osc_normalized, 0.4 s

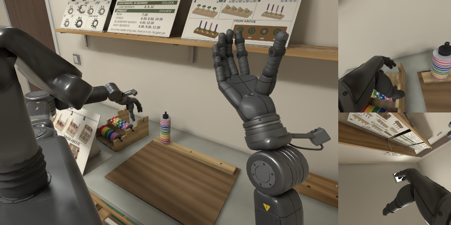R 366 -95 662, -7 7 99, 33 94 -5, 96, tips 15 -12 123, 21 106 124, 4 106 125, -13 107 122, -28 104 102. L 485 625 185, 25 -12 -96, -75 -65 -11, 80, tips 15 1 124, 24 -94 125, 6 -95 126, -10 -40 65, -22 -39 60. Base. Camera 39 -307 692, 53 73 -43, 82 -58 2

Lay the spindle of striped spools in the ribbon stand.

[-0.002, 0.000, 0.000, 0.000, 0.000, 0.000, -1.00, 0.000, 0.000, 0.000, 0.000, 0.000, 0.000, 0.000, 0.000, 0.000, 0.000, 0.000, 0.000, 0.000, 0.000, 0.000, 0.072, -0.229, 0.014, -0.129, -0.333, 0.292, -0.66, 0.000, 0.000, 0.000, 0.000, 0.000, 0.000, 0.000, 0.000, 0.000, 0.000, 0.000, 0.000, 0.000, 0.000, 0.000, 0.000, 0.000, 0.000]
